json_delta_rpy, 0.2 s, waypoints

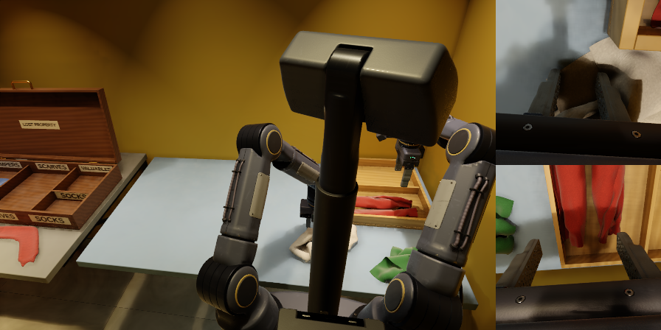R 570 -273 977, 0 0 -100, 100 1 0, 80. L 470 -2 794, 0 0 -100, -3 -100 0, 37. Base. Camera -359 37 1634, 81 18 -56, 18 -98 -7

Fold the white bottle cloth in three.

{"right": {"position": {"x": 0.1, "y": 0.0, "z": -0.1}}, "left": {"position": {"x": -0.2, "y": 0.2, "z": -2.4}}}
